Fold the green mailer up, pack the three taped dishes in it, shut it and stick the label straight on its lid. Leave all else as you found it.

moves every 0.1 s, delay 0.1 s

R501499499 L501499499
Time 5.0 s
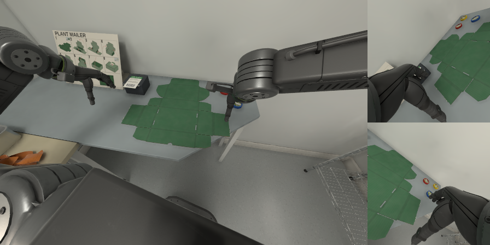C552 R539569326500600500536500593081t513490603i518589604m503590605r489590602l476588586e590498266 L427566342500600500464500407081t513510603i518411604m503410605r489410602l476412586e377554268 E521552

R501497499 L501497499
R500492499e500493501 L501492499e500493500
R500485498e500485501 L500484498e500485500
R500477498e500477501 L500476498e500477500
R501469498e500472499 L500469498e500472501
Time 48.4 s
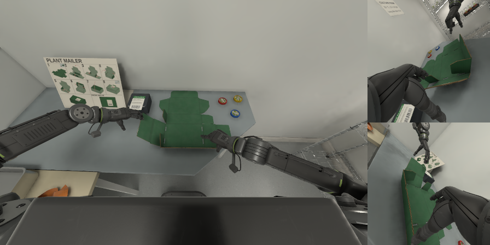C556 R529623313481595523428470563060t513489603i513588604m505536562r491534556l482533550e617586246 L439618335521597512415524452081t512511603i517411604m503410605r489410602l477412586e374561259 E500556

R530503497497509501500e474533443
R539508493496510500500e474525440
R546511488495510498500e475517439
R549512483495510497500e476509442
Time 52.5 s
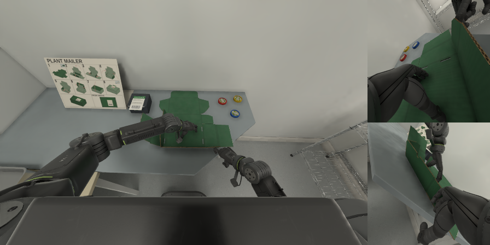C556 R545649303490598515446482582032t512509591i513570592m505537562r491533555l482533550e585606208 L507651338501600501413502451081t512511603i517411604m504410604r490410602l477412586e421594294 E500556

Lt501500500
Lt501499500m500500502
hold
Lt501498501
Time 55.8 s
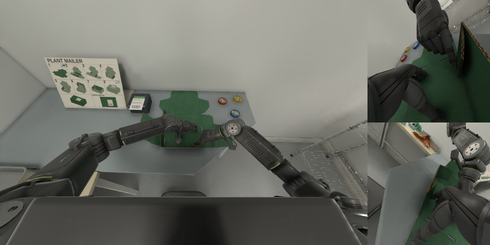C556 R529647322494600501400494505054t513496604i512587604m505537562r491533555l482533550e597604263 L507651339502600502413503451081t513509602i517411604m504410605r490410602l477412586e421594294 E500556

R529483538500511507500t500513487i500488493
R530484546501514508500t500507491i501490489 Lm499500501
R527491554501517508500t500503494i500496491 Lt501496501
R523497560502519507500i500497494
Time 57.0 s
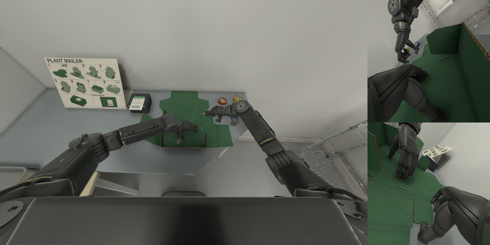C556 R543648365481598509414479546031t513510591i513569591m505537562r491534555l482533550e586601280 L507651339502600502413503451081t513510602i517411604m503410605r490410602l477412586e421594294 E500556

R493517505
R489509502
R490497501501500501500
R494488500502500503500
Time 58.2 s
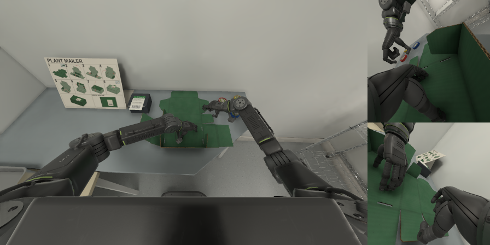C556 R538639367473595515416469546031t514510591i513570591m505537562r492534555l482533550e585602281 L507651338502600502413502451081t513509603i517411604m503410605r490410602l477412586e421594294 E500556

R519538500
R509541500t499499500
R496530500501500502500
R489516500502500504500
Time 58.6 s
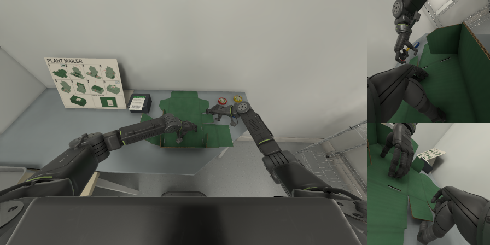C556 R543649367472595515417469546032t513509591i513570591m505537562r492534555l482533550e584603281 L507651339502600502413502451081t513509603i517411604m504410605r490410602l477412586e421594294 E500556

R488501499505500510500
R492490499508500515500 Lm498498502
R495483499511500519500
R496480499512500521500
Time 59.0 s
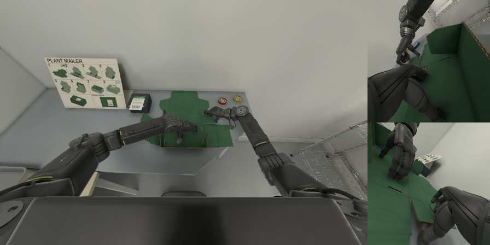C556 R539649367460589522422454543032t513509591i513570591m505537562r492534555l482533550e580606279 L507651339502600502413503451081t513509603i517411604m503410605r490410602l477412586e421594294 E500556

R493478498511499520500
R487476499509498518500
R476474499506497512500
R467475500503497506500
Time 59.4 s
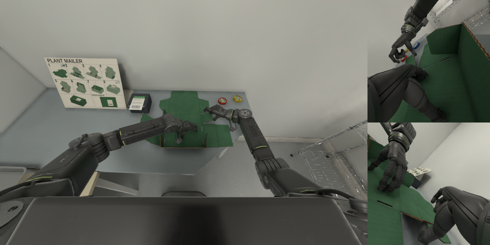C556 R535641367443577530432436535032t512509591i513570591m505537562r492534555l482533550e577608277 L507651339502600502413503451081t513509603i517411604m503410605r490410602l477412586e421594294 E500556

R457482500500497500500 Lm499498501
R453491501497496495500
R452504501494496489500
R454515502492496483500 Lt499496501
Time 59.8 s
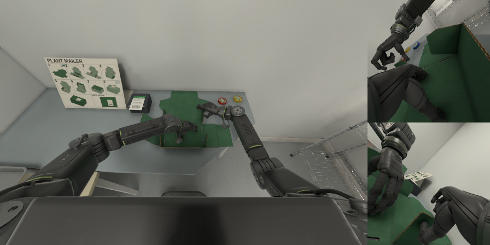C556 R521637367445579526428439534032t512509591i513570591m505537562r492534555l482533550e573609278 L507651339502600502413503451081t513509603i517411604m503410605r490410602l477412586e421594294 E500556

R460527502491496480500e487490521
R467533501492497480500t501500500
R479527501494498485500
R492514500497499492500t500498502i500502503
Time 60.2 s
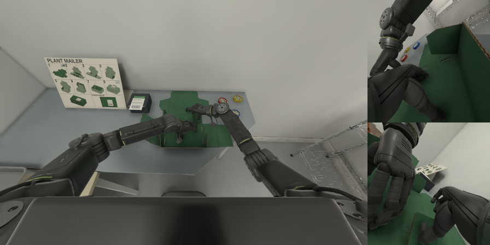C556 R511645367459590517417456535032t512509591i513570591m505537562r492534555l482533550e570606283 L507651339502600502413503451081t513509603i517411604m503410605r490410602l477412586e421594294 E500556

R511495500499501501500t502491509i500508510
R527480499500503508500t501486513i500513513
R538471499499504512500t499483508i500511509 Lt499497500
R542468499498505513500t499489503i500506503
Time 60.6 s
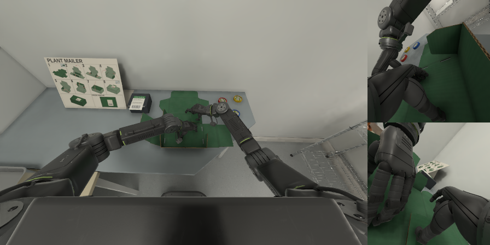C556 R514643367459590516418456537049t514498602i512583604m505537562r492534555l482533550e571606284 L507651339502600502413503451081t513509603i517411604m503410605r490410602l477412586e421594294 E500556

R539472500495506513500t502495500i500505499
R534479500491507512500t500499501
R527488502487508511500t499499500
R522496502483509509500
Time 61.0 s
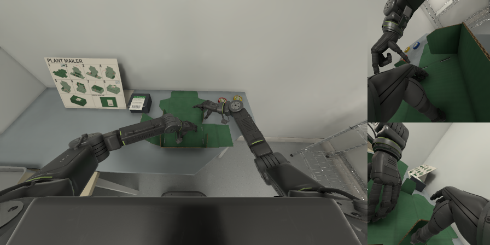C556 R526634366448584513429448547060t513490603i512589604m505537562r492534555l482533550e579605280 L507651339502600502413503451081t513509602i517411604m503410605r490410602l477412586e421594294 E500556

R517501503480509509500
R515504504479509508500t500499500
R514506504478510508500 Lt498496501
R513506504478510508500
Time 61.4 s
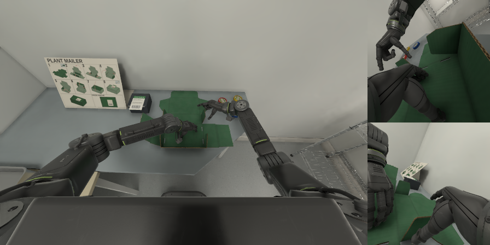C556 R531635367440580500439455565061t513489603i512589603m505537562r492534555l482533550e580604281 L507651339502600502413503451081t513509602i517411604m503410605r490410602l477412586e421594294 E500556

R513507503477510507500
R513507503477510507500
R513507503477509507500
R512507503479509507500
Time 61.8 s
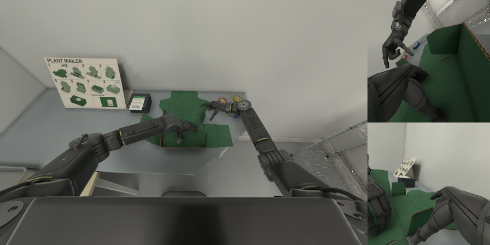C556 R535637367433574488450468581061t513489603i512589603m505537562r492534555l482533550e580603283 L507651339502600502413503451081t513509603i517411604m503410605r490410602l477412586e421594294 E500556

R509505503485507505500
hold
hold
hold
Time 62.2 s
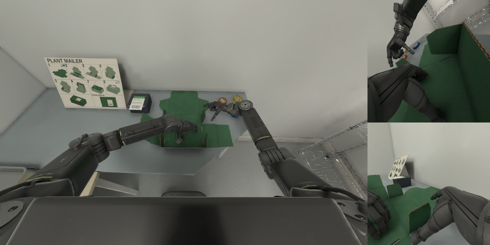C556 R537638367429569483456477587061t513489603i512589603m505537562r492534555l482533550e581602284 L507651339502600502413503451081t513509603i517411604m503410605r490410602l477412586e421594294 E500556

R501501500
Lm499498500
hold
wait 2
R500501500
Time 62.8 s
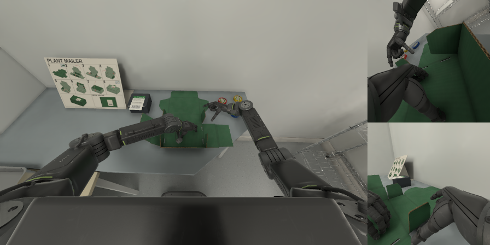C556 R537638367429569483456477587061t513489603i512589603m505537562r492534555l482533550e581602284 L507651339502600502413502451081t513509603i517411604m503410604r490410602l477412586e421594294 E500556

Lm499498502
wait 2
R504503501493503503500
R508505502486506505500
R511506503481508507500
R512507503479509507500
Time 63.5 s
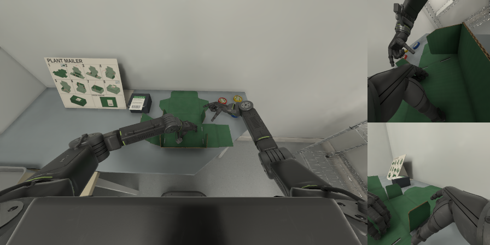C556 R538639367427565480460483590061t513489603i512589603m505537562r492534555l482533550e581601285 L507651339502600502413503451081t513509603i517411604m503410605r490410602l477412586e421594294 E500556

R510508502479509507500
R506510502481508506500
R496512501485506505500
R486514501490504503500
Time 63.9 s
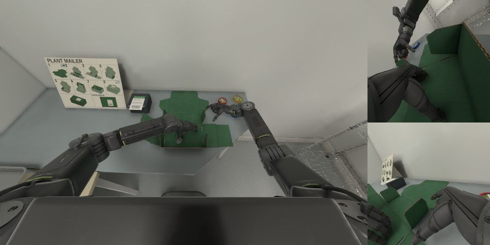C556 R540640368420555474469499595061t513489603i512589603m505537562r492534555l482533550e580600286 L507651339502600502413503451081t513509603i517411604m503410605r490410602l477412586e421594294 E500556

R477516500
R473517500
R478513499
R487508500
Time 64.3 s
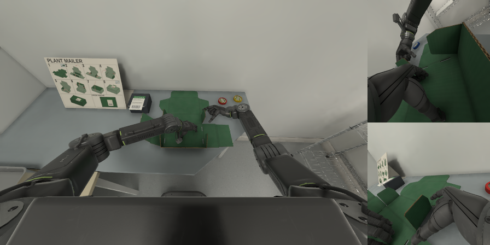C556 R535645368418550472472507596061t513489603i512589603m505537562r492534555l482533550e576601288 L507651339502600502413503451081t513509603i517411604m503410605r490410602l477412586e421594294 E500556

hold
hold
hold
hold
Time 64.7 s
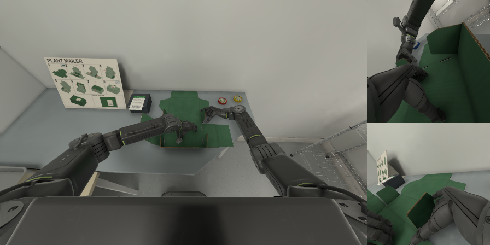C556 R531647368418550472472507596061t513489603i512589603m505537562r492534555l482533550e574602288 L507651339502600502413503451081t513509603i517411604m503410605r490410602l477412586e421594294 E500556

hold
R498499491499500501500e508505489
R495497483e514511479
R495492477497501503500e518513473 Lm498498501
R496485477494502505500
R497482477492502507500i501495502
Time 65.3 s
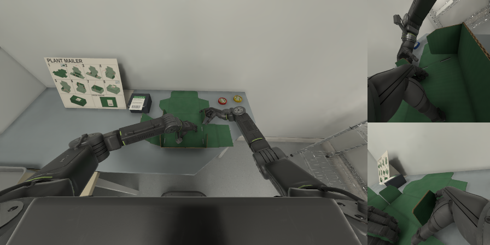C556 R530645363417549472473508596064t513489603i513595601m505537562r492534555l482533550e579605281 L507651338502600502413503451081t513509603i517411604m503410605r490410602l477412586e421594294 E500556

R498481476491502508500i500491504
R499482474491502509500i500487505
R499484473490503509500i499484506
R498487471490505509500i498481507
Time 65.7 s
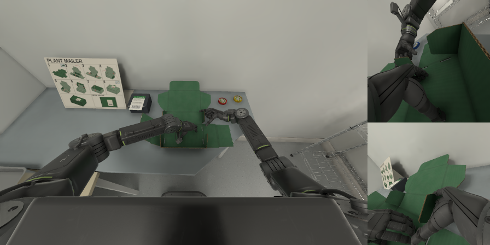C556 R529638356413539472475514596066t513489603i516598600m505537562r492534555l482533550e584607273 L507651338502600502413503451081t513509603i517411604m503410605r490410602l477412586e421594294 E500556

R497490469489507509500i497482506
R496494468487509509500i497483505
R496497468485511509500i496487503
R496500468484512508500i495491501
